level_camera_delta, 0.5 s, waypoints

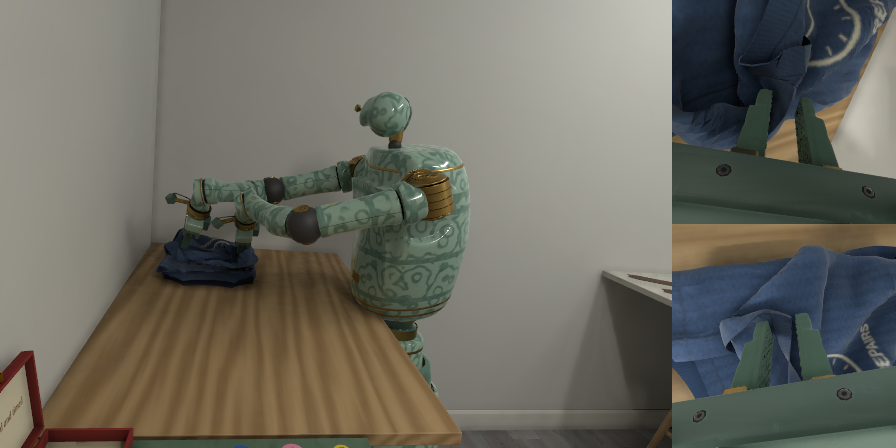R -421 409 1553, -36 84 40, -16 -48 86, 22. L -256 414 1594, -16 76 63, -14 -65 75, 22. Base. Camera 1319, 2 19 98, 99 -11 0

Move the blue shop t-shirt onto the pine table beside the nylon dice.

R487472482506500501504 L514469481504502499504 B500500500
